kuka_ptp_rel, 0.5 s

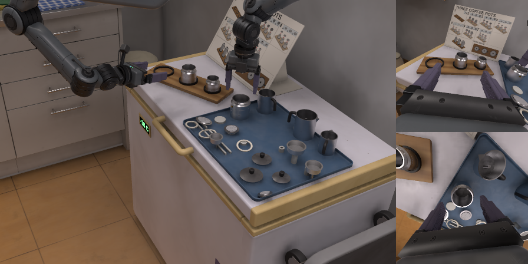R joints 66 64 -117 123 -51 -34 -39, 249 -297 117, 0 -1 -100, -2 -100 1, 82. L joints 11 31 -109 95 71 -6 -153, 264 21 120, 84 -49 -23, -51 -86 0, 94. Torso joints 614. Base. Camera -1231 -519 951, 80 20 -57, 26 -97 3

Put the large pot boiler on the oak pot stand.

R: PTP_REL {A1 -0.90, A2 -0.71, A3 -0.11, A4 -1.30, A5 1.25, A6 -0.08, A7 -0.86}
L: PTP_REL {A1 0.02, A2 0.08, A3 -0.02, A4 0.08, A5 0.01, A6 0.00, A7 -0.02}
